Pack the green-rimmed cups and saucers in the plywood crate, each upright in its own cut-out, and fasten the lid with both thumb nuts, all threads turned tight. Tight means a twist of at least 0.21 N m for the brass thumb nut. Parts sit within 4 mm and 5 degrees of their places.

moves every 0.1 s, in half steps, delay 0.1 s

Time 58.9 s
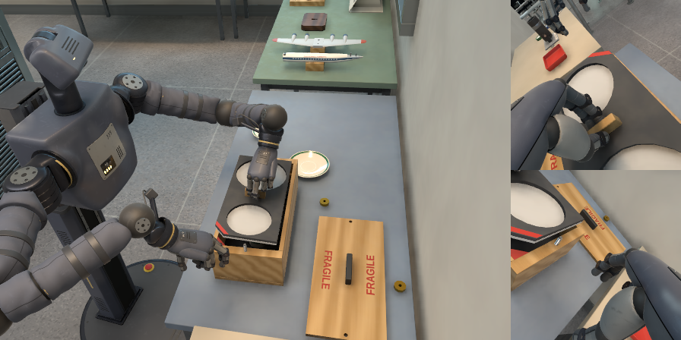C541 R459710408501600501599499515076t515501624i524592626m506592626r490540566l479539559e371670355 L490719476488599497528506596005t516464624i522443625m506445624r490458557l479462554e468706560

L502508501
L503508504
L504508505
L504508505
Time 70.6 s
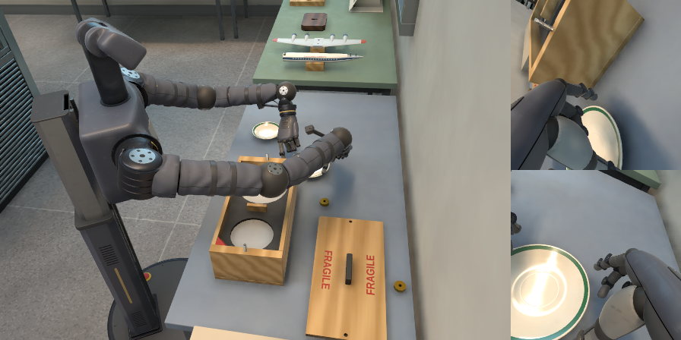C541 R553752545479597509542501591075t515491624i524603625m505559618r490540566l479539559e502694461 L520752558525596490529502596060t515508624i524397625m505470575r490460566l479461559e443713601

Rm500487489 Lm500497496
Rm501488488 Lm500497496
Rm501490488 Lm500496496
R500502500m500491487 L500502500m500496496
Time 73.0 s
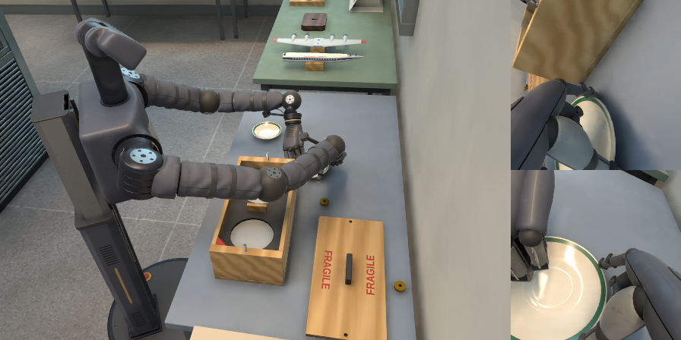C541 R549760546478597509543502590067t512490623i522605624m506540564r490540566l479539559e501698460 L524760556525596489528504596068t518511623i526395624m505460564r490460566l479461559e446715595

R494478503 L504476500
R494454503 L504452497
R494430503 L504426497
R492412502 L503410499
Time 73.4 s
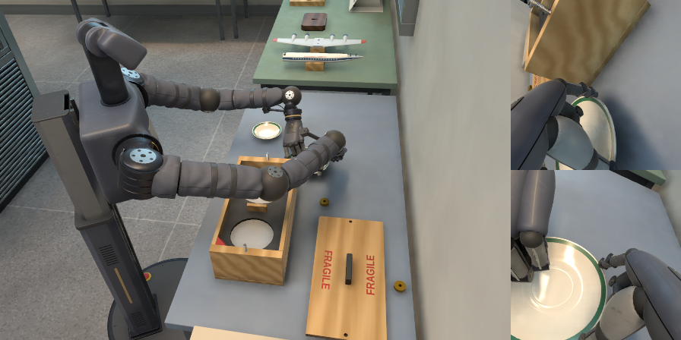C541 R549754546478597509543502590068t512490623i522605624m506540564r490540566l479539559e502695459 L524754556525596489528504596069t518511623i526395624m505460564r490460566l479461559e446713596

R491404500e515448481 L500404496e513462518
R489406496e514446478 L496404491
R478410486499496502500e509454464 L487408479500498500500
R467416473499494502500e507462451 L475414466500496500500
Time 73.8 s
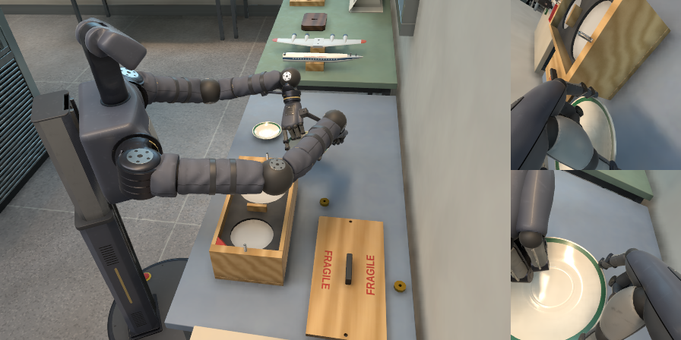C541 R548734545479597509543502590068t512490623i522605624m506540564r490540566l479539559e505685454 L523734555525596489528503596069t518511623i526395624m505460564r490460566l479461559e448706600

R454426459500492500500e505464437 L464426450500494500500
R447440448502492501500 L454438438498492499500
R441454442501492503500 L448450432498492499500
R438462438499490502500 L446462429500492500500
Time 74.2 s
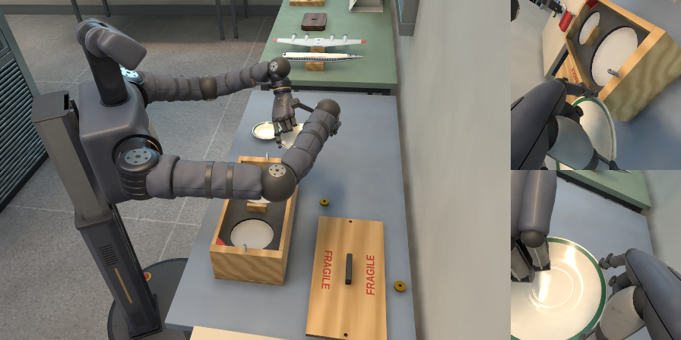C541 R540720535479597508539501592068t512490623i522605624m506540564r490540566l479539559e506678440 L514719544526596490524503597069t518511623i526395624m505460564r490460566l479461559e448705602

R436472437499490502500 L443474425500492500500
R434482434499490502500e481490423 L441482424498492499500
R432492433499490502500e476492423 L440490423498492499500
R432498433499488502500 L440498423500490500500
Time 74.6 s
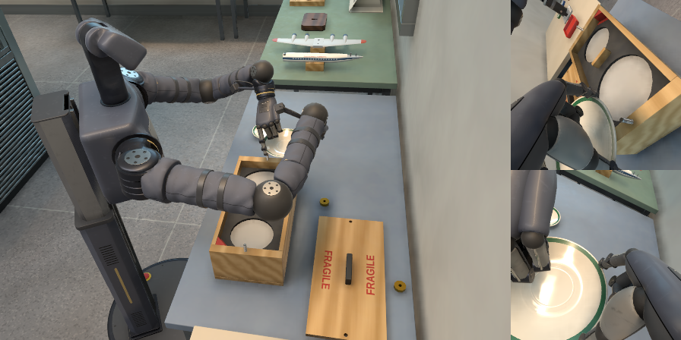C541 R527715521478597506534501594068t512490623i522605624m506540564r490540566l479539559e503676423 L502714528526596492518503598069t518512623i526395624m505460564r490460566l479461559e447707601

R434510434501488503500 L441508424499490502500
R436520435501490503500 L443520425498492499500
R440536439499492502500 L448536432498492499500
R447548450499492502500 L457548442500492500500
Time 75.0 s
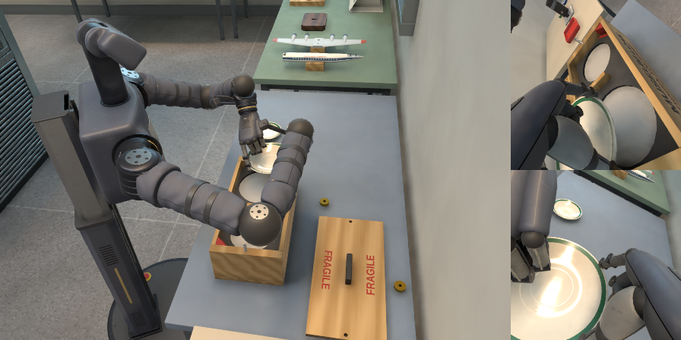C541 R515718507478597505528501596068t512490623i522605624m506540564r490540566l479539559e496677407 L489718512527596494512503599069t518512623i526395624m505460564r490460566l479461559e447711597

R465550469 L472548464
R480544487499496502500 L490542485
R490528497 L499526497
hold
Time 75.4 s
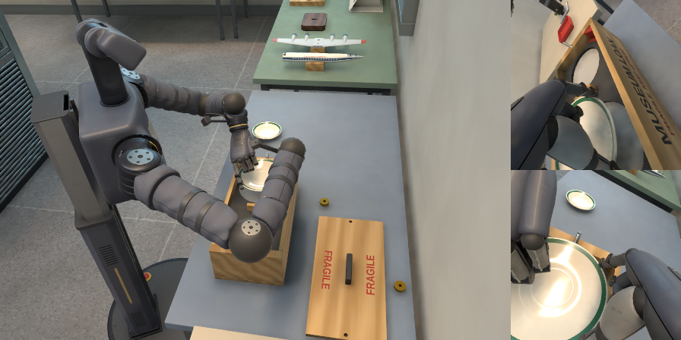C541 R509728501477597504525501597068t512490623i522605624m506540564r490540566l479539559e490681400 L483727505526596494510503599069t519512623i526395624m505460564r490460566l479461559e445717594

R495502502
hold
R495502502 L504502500
R496512503e503496504 L506510501
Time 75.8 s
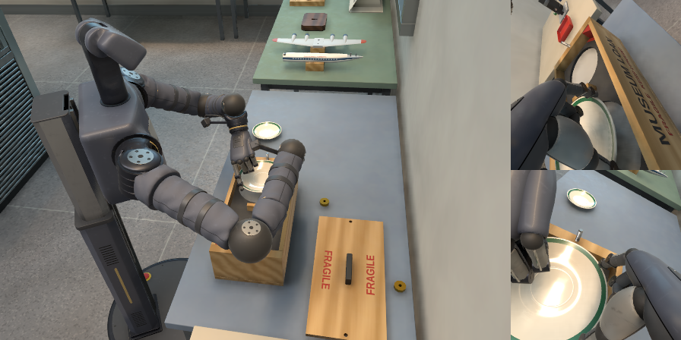C541 R509728501477597504525502597068t512490623i522605624m506540564r490540566l479539559e490681400 L483728505526596494510503599069t519512623i526395624m505460564r490460566l479461559e444718594

R498522503 L507520504
R496526503 L507526504
R495526502 L505526503
R495522502 L504522500
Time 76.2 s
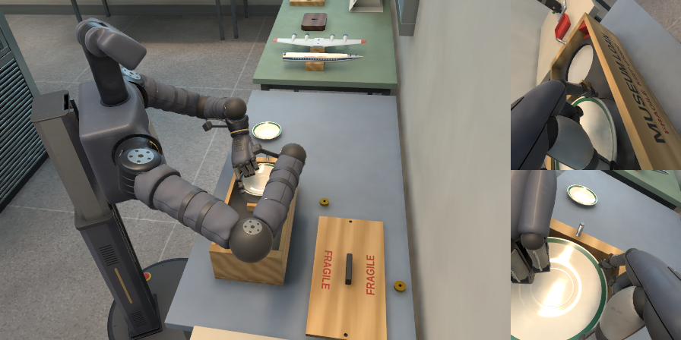C541 R509733501477597504525502597068t512489623i522605624m506540564r490540566l479539559e490682400 L483732505526596494510503599069t519512623i526395624m505460564r490460566l479461559e443720594

R496516500 L504514500
R498510499 L501506503
R503504499 L496502503
L495500502
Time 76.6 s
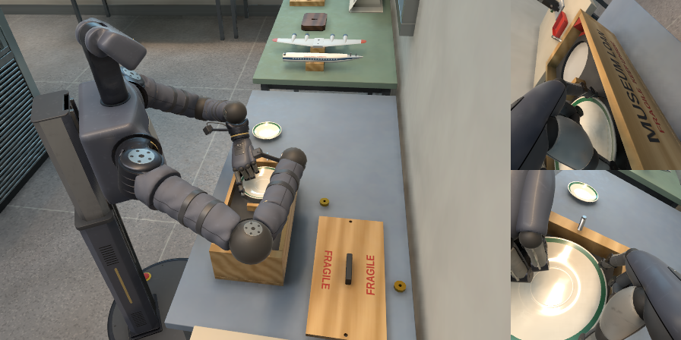C541 R510736501477597504525502597068t513490623i522605624m506540564r490540566l479539559e490683400 L483735506526596494510503599069t518512623i526395624m505460564r490460566l479461559e441721595

R503500499 L496498503
R503500499 L496498503
R504498500 L496500503
R504498500 L495500502t500498500
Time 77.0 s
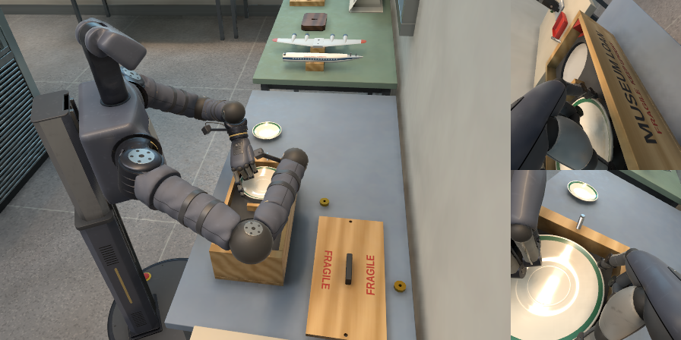C541 R510736501477597504525502597067t515490623i523604625m506540564r490540566l479539559e490683400 L482735506527596494509503599068t515511623i524396625m505460564r490460566l479461559e440721595

R504498500 Lt499499500
R503500499 L496500500
Lt499500500
hold
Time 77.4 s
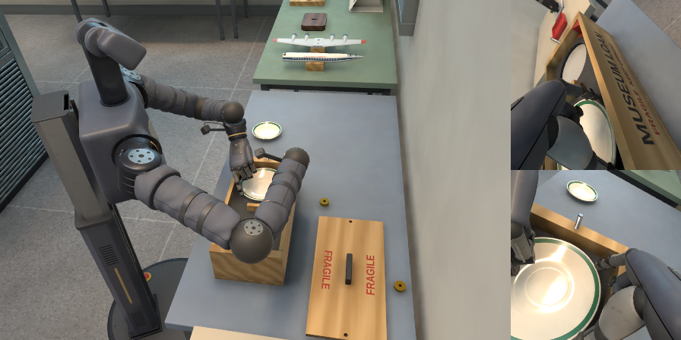C541 R511736501477597504524502597066t516490624i524603625m506540564r490540566l479539559e491683401 L481735506527596494509503600066t514510623i524398625m505460564r490460566l479461559e440722595

hold
R504498500 L495498502
R512494500497502501500 L491494504498500499500
R511478501 L491476504
R506460501 L495456502
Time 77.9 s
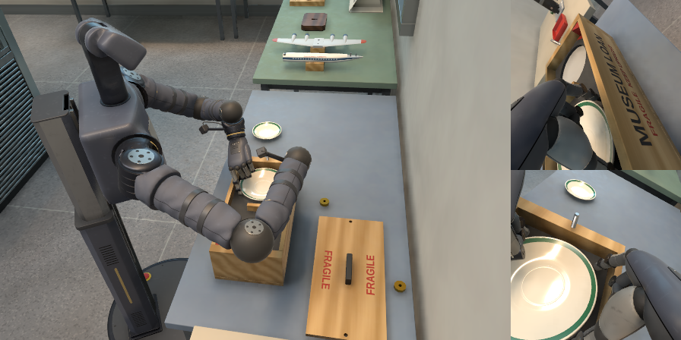C541 R513735500477597503525503597066t516491624i524603625m506540564r490540566l479539559e491683401 L480734506527596494509504599066t514510623i524398625m505460564r490460566l479461559e439722596

R503450499 L498450499
R501452498 L498456499
R498470499 L500474500
hold
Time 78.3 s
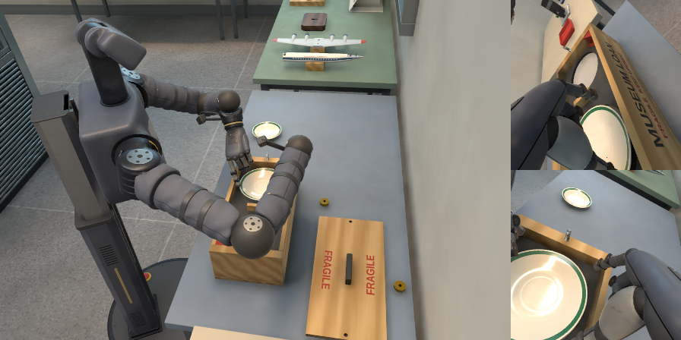C541 R513725500477597503525503597066t516491624i524603625m506540564r490540566l479539559e491680401 L479724506527596494509504599066t514510623i524398625m505460564r490460566l479461559e443717596

L500500500
hold
R500498500t499507501i500495500m499499518 L500496500t501493501i500505500m500501518
R500482504t499515501i500487500m500526554 L499480506500502500500t501485501i500513500m500474554
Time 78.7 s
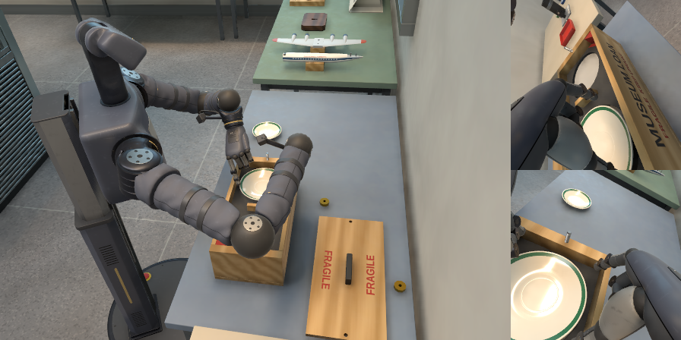C541 R513724500477597503525503597065t516491624i524602625m506539565r490540566l479539559e491680401 L480724506527596494509504599065t514509623i524398625m505460565r490460566l479461559e444717596

R501464514t499514501i500488500m501547557 L501464519500504500500t501486501m501453557
R499462543t500510500i500490500 L504466555500508500500i500506500
R498470574500502500500i500498501m501521509r500500499l500500499e536484559 L507480591500512500500t500495501m501479509r500500499l500500499
R497488604500504500500i500497500m500506501r499500500l501500500e542490581 L508498618500514500500t500497500i500504500m500494501r500500501l501500500
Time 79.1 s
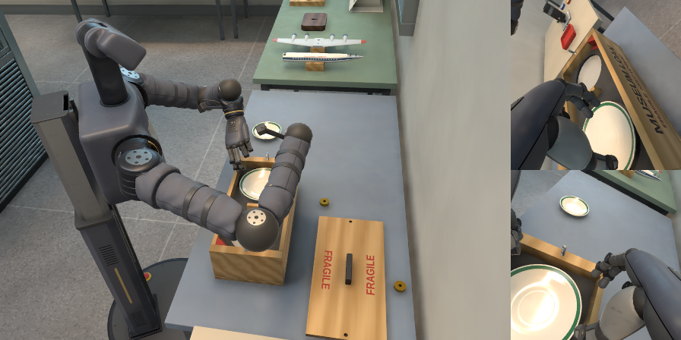C541 R513718506476597503525503597063t515507625i524587626m506582625r490540566l479539559e494678405 L480718514527596493514504599065t515494625i524411625m506418625r490460566l479461559e444713599

R499502618500506500500t500505500i500497500m500499500r500500499e542494597 L508512630500516500500r500500501l500500501e427496569
R497516622500510500500t501512499i499494499m500496499r500500497l500501498 L507524632501518498500t500499499l500500501
R497522617501514498500t500499500i500499500m500502500r500500501l500500501 L509528628501518498500
R498526615501516498500t500496500i500501500l500500501 L509532628501516498500r500500499
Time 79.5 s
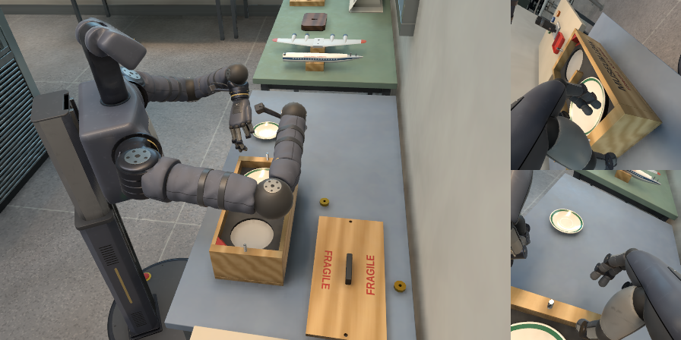C541 R513719532476597504531503595052t516515624i523583625m506581625r490540564l479539558e503676425 L482721542527596489526504596062t515492625i524414625m506415625r490460567l478461560e429712614

R497532617501516498500r500500502 L509536628500516500500
R497538617501520498500e505508610 L510538627500518500500
R496542614501522498500t500499500e497508608 L510540627501518498500
R498544611501524498500e488514608 L508544626501516498500
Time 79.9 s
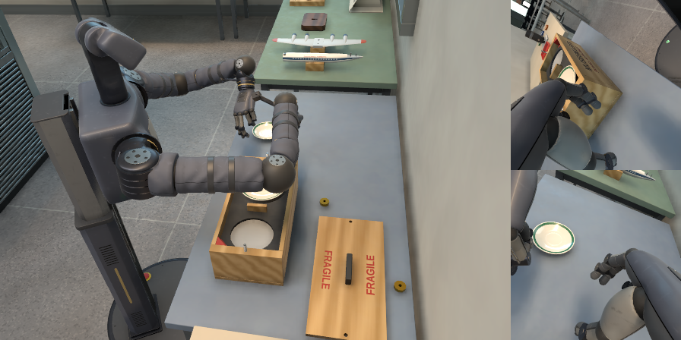C541 R512726558478597507543503590061t515509625i524585626m506585625r490540566l479539560e506678449 L484729570526595485538504592062t515492624i524414625m506415625r490460566l478461560e416709622

R498548611501528498500e478520609 L507546623503516499500
R497552608501530498500e469522613 L510548622503518499500
R497560604501530498500e460528610 L511550620501518498500e513480505
R499568593503528499500e450534603 L509554615501516498500e519474506
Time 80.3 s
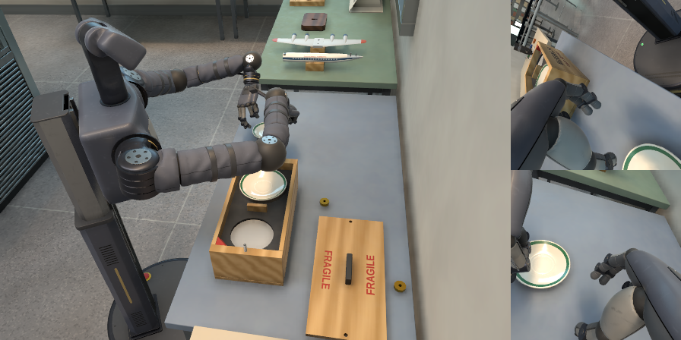C541 R512737582480597511560503580062t515508625i524585626m506585625r490540566l479539560e502682473 L486739597525595481550504587062t515492624i524414625m506415625r490460566l478461560e413707625

R499570580503526499500 L508554605503514499500e527474501
R500560550501518498500 L505548574503510499500e528480499
R501546523501510498500e468540533 L504538543503506499500e520488497
R503524506e484532512 L504520518
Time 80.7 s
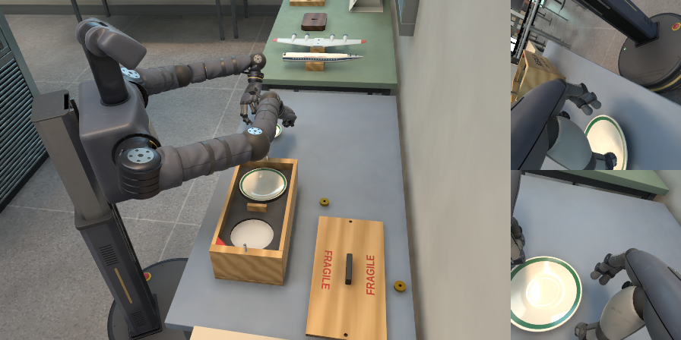C541 R511750597482597515572503569062t515508625i524585626m506585625r490540566l479539560e491689492 L487750617523595479557504582062t515492624i524414625m506415625r490460566l478461560e418702625

L503506504
hold
hold
Lm498507500
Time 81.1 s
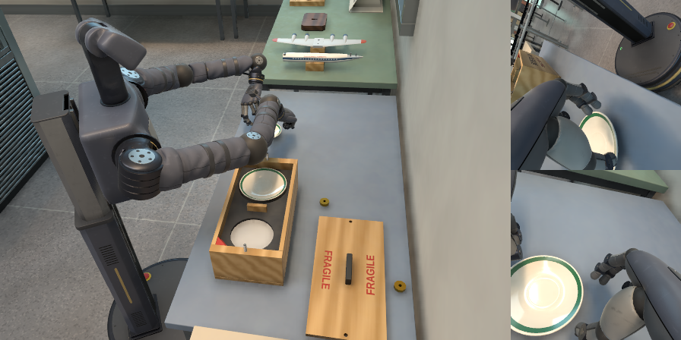C541 R512752597482597516573502569062t515508625i524585626m506585625r490540566l479539560e489693493 L487752618524595479558503582062t515492624i524414625m506415625r490460566l478461560e420702625

Lm498511502
Lm498517496
Lm500518494
Lm501517493
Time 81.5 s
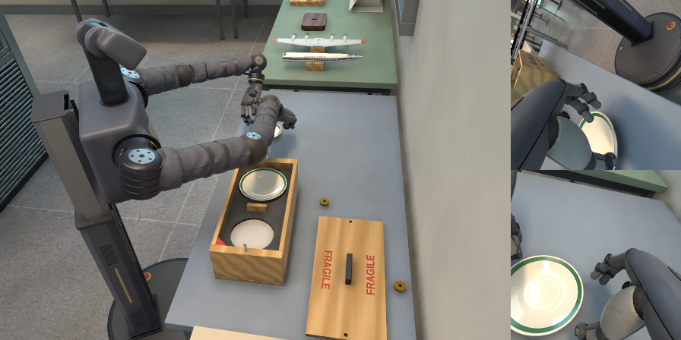C541 R512752597482597516573502569062t515508625i524585626m506585625r490540566l479539560e489693493 L487752618523595480558503582054t515491624i524414625m504431624r490460566l478461560e419702625

Lm501516492
Lm501515491
Lm500514490
Lm500513489
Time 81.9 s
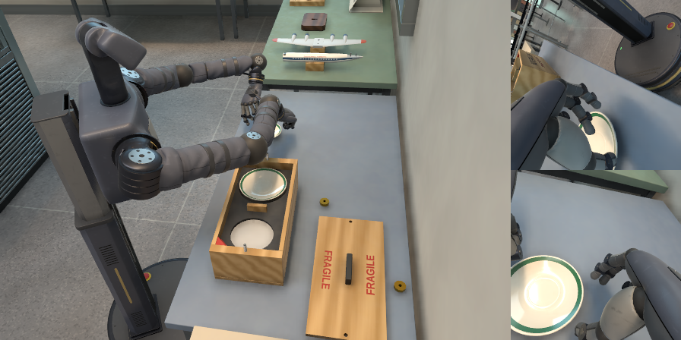C541 R512752597482597516573502569062t515508625i524585626m506585625r490540566l479539560e489693493 L487752618523595480558503582043t515491624i524414625m505452613r490460566l478461560e419702625

Lm500512488
Lm501510487
Lm500509487
Rm498492500 Lm500508486
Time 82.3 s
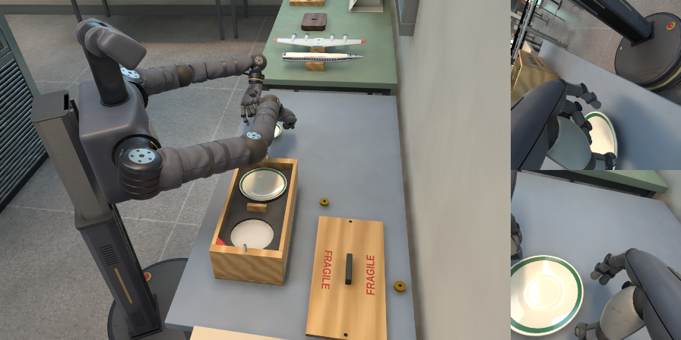C541 R512752597482597516573502569062t515508625i524585626m506585625r490540566l479539560e489693493 L487752618523595480558503582036t515492624i524414625m505467597r490460566l478461560e419702625

Rm497489502 Lm500504489
Rm498483497 Lm500501492
Rm500482495 Lm500499494
Rm501483493 Lm500498494
